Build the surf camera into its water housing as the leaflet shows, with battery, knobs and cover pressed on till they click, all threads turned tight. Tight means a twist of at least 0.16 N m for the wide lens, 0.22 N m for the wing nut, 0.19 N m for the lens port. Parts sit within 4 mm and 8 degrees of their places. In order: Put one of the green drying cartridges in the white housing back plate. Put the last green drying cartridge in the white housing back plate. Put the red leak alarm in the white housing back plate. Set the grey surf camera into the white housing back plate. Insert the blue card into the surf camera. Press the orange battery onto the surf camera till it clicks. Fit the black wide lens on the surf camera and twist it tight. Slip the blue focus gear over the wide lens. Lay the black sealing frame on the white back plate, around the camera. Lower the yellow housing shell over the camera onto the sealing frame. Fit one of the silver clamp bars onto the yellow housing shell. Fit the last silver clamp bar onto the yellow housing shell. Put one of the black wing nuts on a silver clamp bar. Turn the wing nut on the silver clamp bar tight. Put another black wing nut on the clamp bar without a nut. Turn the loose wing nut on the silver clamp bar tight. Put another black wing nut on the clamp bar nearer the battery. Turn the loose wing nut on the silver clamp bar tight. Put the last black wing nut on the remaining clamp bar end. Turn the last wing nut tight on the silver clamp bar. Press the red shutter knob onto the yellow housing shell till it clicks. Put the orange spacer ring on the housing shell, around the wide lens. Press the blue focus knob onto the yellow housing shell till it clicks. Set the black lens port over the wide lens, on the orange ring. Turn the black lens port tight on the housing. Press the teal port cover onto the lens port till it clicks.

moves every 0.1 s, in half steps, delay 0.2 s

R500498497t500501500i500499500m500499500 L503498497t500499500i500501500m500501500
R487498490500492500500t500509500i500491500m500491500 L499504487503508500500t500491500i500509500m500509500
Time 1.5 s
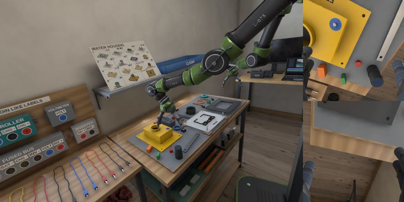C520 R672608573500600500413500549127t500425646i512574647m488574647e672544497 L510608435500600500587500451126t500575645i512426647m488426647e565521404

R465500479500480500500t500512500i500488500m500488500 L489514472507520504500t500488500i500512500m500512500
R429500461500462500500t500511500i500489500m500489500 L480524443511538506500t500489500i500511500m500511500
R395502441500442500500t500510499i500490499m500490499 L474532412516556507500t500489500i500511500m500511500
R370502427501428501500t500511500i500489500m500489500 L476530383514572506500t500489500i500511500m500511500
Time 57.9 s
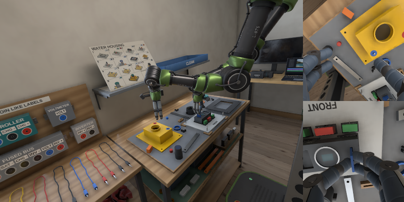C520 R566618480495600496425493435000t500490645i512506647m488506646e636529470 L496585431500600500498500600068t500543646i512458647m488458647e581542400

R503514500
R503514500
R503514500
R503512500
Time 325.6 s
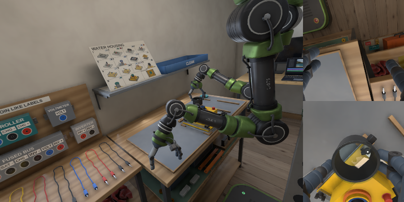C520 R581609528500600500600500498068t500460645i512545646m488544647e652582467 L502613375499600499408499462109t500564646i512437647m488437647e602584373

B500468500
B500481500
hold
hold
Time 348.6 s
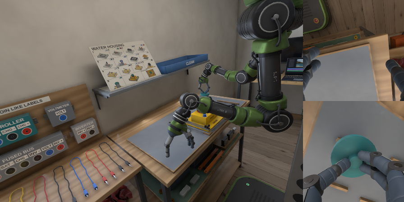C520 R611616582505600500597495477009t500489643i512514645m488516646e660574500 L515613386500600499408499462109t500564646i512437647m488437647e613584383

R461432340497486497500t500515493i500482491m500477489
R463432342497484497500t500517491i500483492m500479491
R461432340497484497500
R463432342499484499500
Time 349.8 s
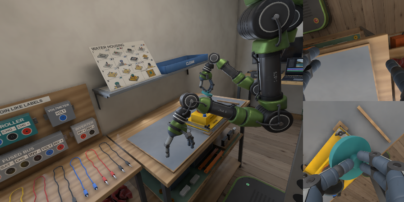C520 R589591507508600501600492502007t500492641i512514646m488517647e661584469 L515613386500600499408499462109t500564646i512437647m488437647e613584383

R423524401499486499500
R448518431
R472510460
hold
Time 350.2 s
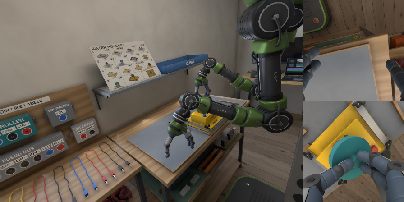C520 R576594490510600502599490510007t500492641i512514646m488517647e657583466 L515613386500600499408499462109t500564646i512437647m488437647e613584383

hold
hold
Ri500493497m500478490
hold
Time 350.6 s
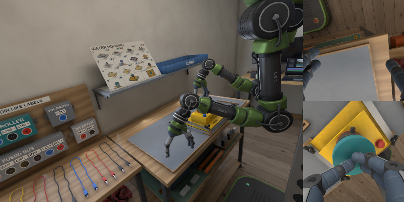C520 R574595487509600502599491511000t500495640i512503641m488518648e657583465 L515613386500600499408499462109t500564646i512437647m488437647e613584383

hold
R504500501
R506500503
hold
hold
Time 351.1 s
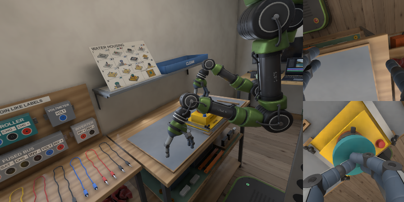C520 R574595488509600501599491511000t500495640i512503641m488518648e657583465 L515613386500600499408499462109t500564646i512437647m488437647e613584383

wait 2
R503500500501500501500
R501500499507500504500
R501500496511500508500
R501502496514500508500
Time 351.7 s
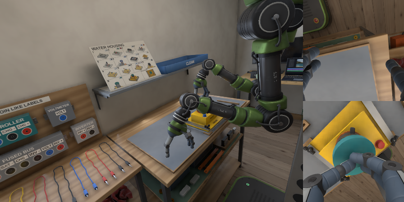C520 R575595488509600502599491510000t500495640i512503641m488518648e657583465 L515613386500600499408499462109t500564646i512437647m488437647e613584383

R501502496516500510500
R501502496516500510500
R500504497514500508500
R500506497
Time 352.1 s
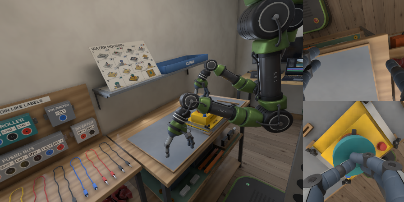C520 R574596488504599509599495510000t500495640i512503641m488518648e661584463 L515613386500600499408499462109t500564646i512437647m488437647e613584383

R500508500
R501512499t500511496i500492497m500489496
R501512499t500489508i500507505m500506505
Rt500492507i500504505m500503504
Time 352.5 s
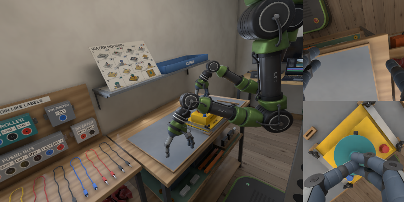C520 R574597488501599514599497510000t500500638i512504642m488504642e663584462 L515613386500600499408499462109t500564646i512437647m488437647e613584383

Rt500495505i500502503m500500502
Rt500500502i500497501m500499502
R501500499i500495500m500499502
Rt500509496i500492497m500495498
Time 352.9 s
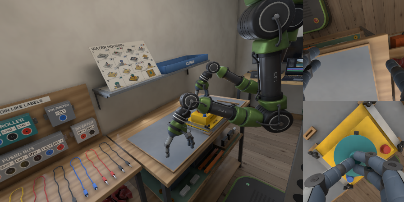C520 R574598487501599514599498510000t500493645i512508646m488505645e664584462 L515613386500600499408499462109t500564646i512437647m488437647e613584383

Rt500519489i500485493m500487494
Rt500525484i500481490m500481490
R503500500t500522486i500483491m500483491
Rt500517490i500487493m500486493
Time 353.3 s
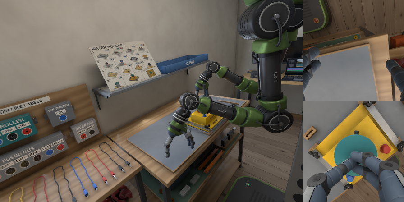C520 R574598487501599514599497510000t500498643i512503645m488503645e663584462 L515613386500600499408499462109t500564646i512437647m488437647e613584383

Rt500510494i500492496m500492496
R503500500499500501500t500504498i500497499m500497499
R503500503493500501500t500498501i500502501m500502501
R506500506484500501500t500498501i500502501m500503501
R507500507477500503500t500504498i500498498m500498499
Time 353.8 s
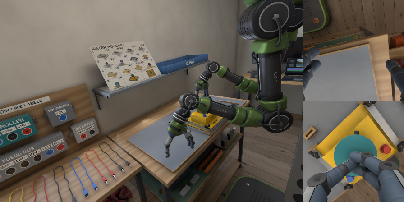C520 R574598487501599513599498510000t500497644i512504646m488503645e664584462 L515613386500600499408499462109t500564646i512437647m488437647e613584383

R507502507477500503500t500514492i500489494m500490495
R506502506483500503500t500522486i500483490m500483491
hold
hold
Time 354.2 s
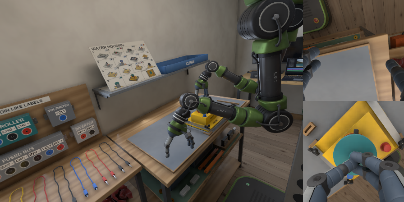C520 R574598488500600502600500510000t500499642i512503645m488502644e663584464 L515613386500600499408499462109t500564646i512437647m488437647e613584383

Rt500518489i500484492
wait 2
R501502499t500527480i500477486m500477486
R501508499t500528477i500476484m500476484
R501514499t500521483i500481488m500481488
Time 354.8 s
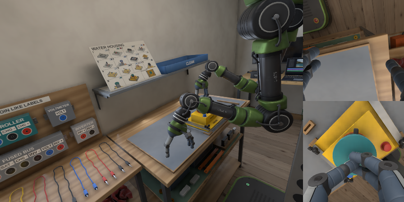C520 R574598488499600500600501510000t500502641i512501644m488501644e663584464 L515613386500600499408499462109t500564646i512437647m488437647e613584383

R503516500t500511492i500491495m500490495
R503516500t500503498i500498500m500498500
R503518500t500498501i500502503m500502503
R503520500t500511492i500492496m500492496
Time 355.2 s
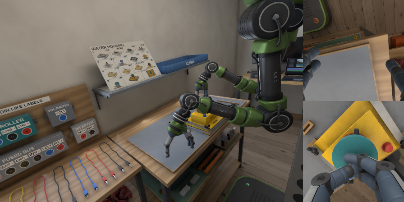C520 R574600488499600500599501510000t500508637i512494640m488494640e664584464 L515613386500600499408499462109t500564646i512437647m488437647e613584383

Rt500519484i500484490m500484490
R503520500t500520484
Rt500519486
hold
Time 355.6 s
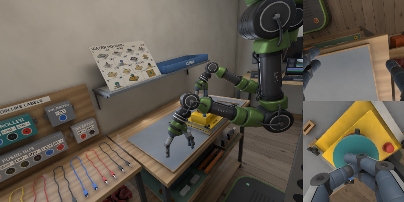C520 R574600488499600501599501510000t500509635i512493640m488493639e664584463 L515613386500600499408499462109t500564646i512437647m488437647e613584383

hold
R506496500t500516489i500487491m500487492
R507492501t500498501i500503501m500504501
R506484500t500465511i500527508m500528508
R506474500500500500500t500444509i500551507m500551507
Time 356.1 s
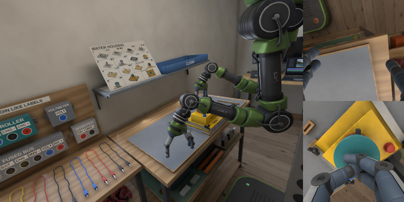C520 R574600488500600500600500510000t500509636i512493640m488493639e663584464 L515613386500600499408499462109t500564646i512437647m488437647e613584383

R504458499i500548507m500548507
R506450503500502500500t500455506
R520450525500506500500t500483499i500520499m500520499
R538456552500512500500
